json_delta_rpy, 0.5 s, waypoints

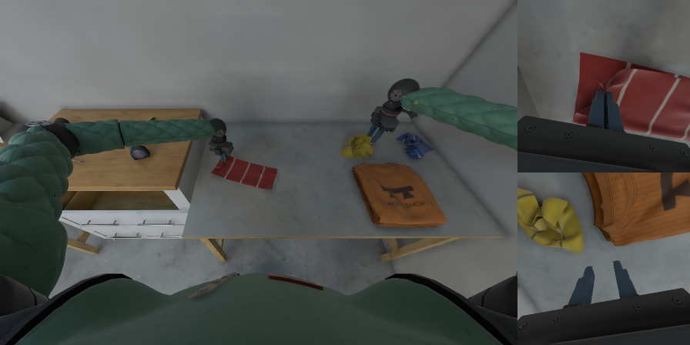R 737 -517 1021, 0 1 -100, -100 0 0, 32. L 756 185 846, -1 -1 -100, -29 -96 1, 2. Base. Head 0 53. Camera 138 -3 1553, 60 0 -80, 0 -100 0

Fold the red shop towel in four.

{"right": {"position": {"x": -0.1, "y": 0.1, "z": -0.7}}, "left": {"position": {"x": 2.8, "y": 7.4, "z": -27.2}, "rotation": {"roll": -1.5, "pitch": 0.2, "yaw": 0.0}, "grip": 0.18}, "base": {"forward": 0.0, "left": 0.2, "turn_left": 0.0}, "head": {"pan": -1.0, "tilt": -0.3}}
